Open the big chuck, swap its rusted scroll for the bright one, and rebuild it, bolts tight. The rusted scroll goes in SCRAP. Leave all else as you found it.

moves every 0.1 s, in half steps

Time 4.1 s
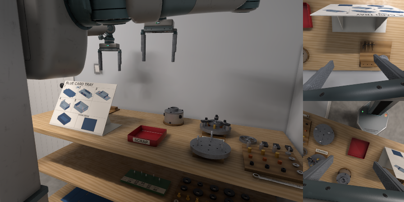C513 R508499458499600500403499526128e572444407 L429515554499600500403499526128e355458510

hold
hold
hold
hold
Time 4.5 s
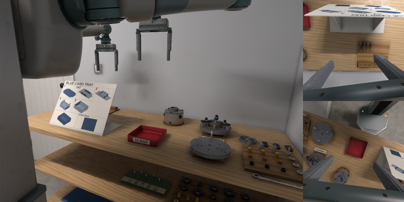C513 R503498460500600500403500525128e571444408 L424515556500600500403500525128e353458510

hold
hold
hold
hold
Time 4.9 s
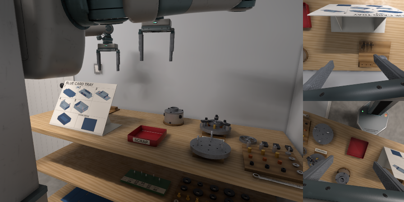C513 R506499459500600500403500526128e571444408 L427515555499600500403499526128e354458510

Le506492500
L497498497e506474500
Le505456498
Le504444495
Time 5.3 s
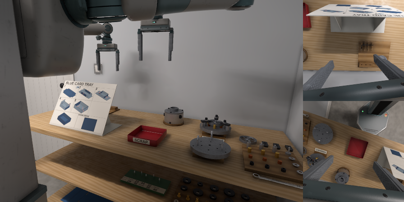C513 R505499460500600500403500526128e571443408 L426515555499600500403499526128e353454510

Le507444494
Le511444494
Le514444492
Le516446491
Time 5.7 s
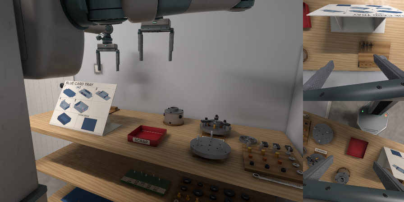C513 R505499459500600500403500526128e571444408 L426515555499600500403499526128e354444509

Le519446490
hold
hold
hold
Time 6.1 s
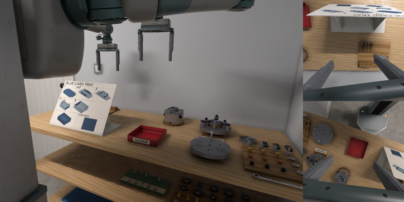C513 R505499459500600500403500526128e571444408 L426515555499600500403499526128e355437508

hold
L474512505500516500460
L450526513500536500460
L421548523500560500460e448540506
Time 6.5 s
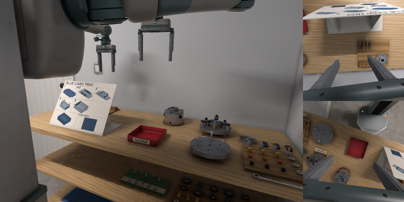C513 R505499459500600500403500526128e571444408 L422518557499600500407499537088e353438508

L403566529501576498460e438548506
L394588532499590497460e436562505
L396606531500598500476e441572503
L408622527500602500500e454580502
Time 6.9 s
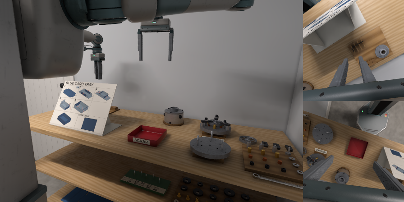C513 R505499459500600500403500526128e571444408 L405533562500600500438500579034e341447509

L423634522500602500500e468588501
Re498502506 L440642516500602500500e487594501
L455646513500602500500e500598500
L469644508503598499500e513592501
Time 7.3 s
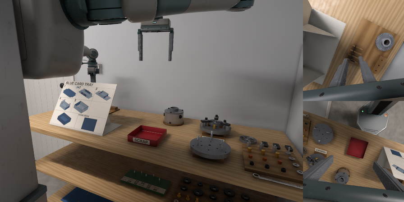C513 R505499459500600500403500526128e571444408 L395558566500600499493501600034e337462509

L480636503503590499500
L489614502503576499500
L494592500502560501500
L496568499502538501500
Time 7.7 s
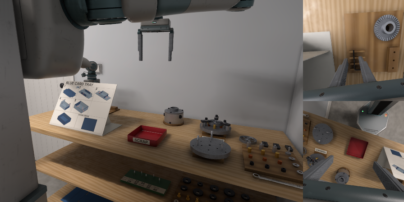C513 R505499459500600500403500526128e571444408 L393577566500600499536501593034e339475508

L497550497502520501500
L499528497501508498500
L499512497
hold
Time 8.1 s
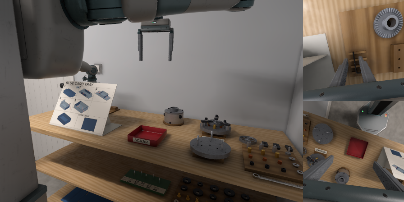C513 R505499459500600500403500526128e571444408 L393583566500600499542501591034e341480508

hold
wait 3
L498496495
hold
hold
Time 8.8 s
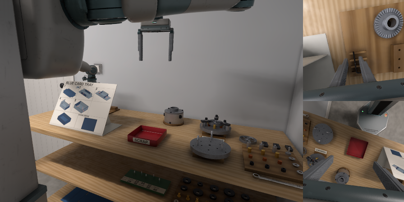C513 R505499459500600500403500526128e571444408 L393582566500600499541501591034e340480508

L499496497
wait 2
L498518499
L496536500502500501500
L496552500e529534496
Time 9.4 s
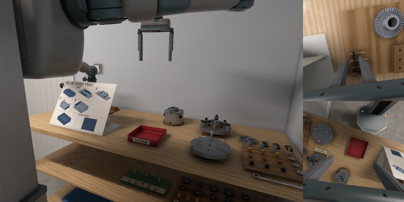C513 R505499459500600500403500526128e571444408 L393585566500600499542501591034e341482507

L496550499
L498538499
L499524497
L499512497
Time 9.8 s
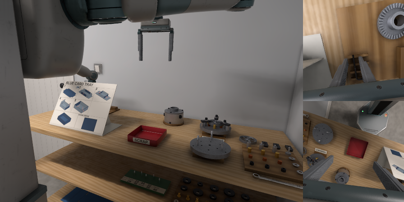C513 R505499459500600500403500526128e571444408 L393592566500600500542500591034e344486507

hold
hold
hold
L497498497500500500466
hold
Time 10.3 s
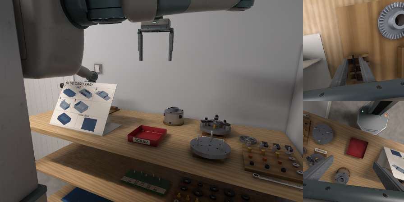C513 R505499459500600500403500526128e571444408 L393593566500600500542500591030e344486507

hold
hold
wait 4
L498490499
L498484499
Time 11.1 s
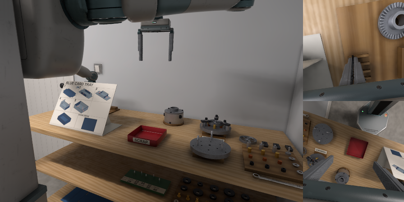C513 R505499459500600500403500526128e571444408 L393592566500600500542500591004e344486507

L498478499
L499472497500498500500
L500456496498490495500
L502436494497478490500
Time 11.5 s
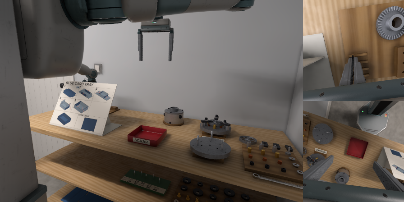C513 R505499459500600500403500526128e571444408 L393587566501600500539500592004e342484507

L506406490493464485500e458450503
L508380484491454479500
L512362475487448478500
R494498500500506500460 L514352463485444477500e427430489
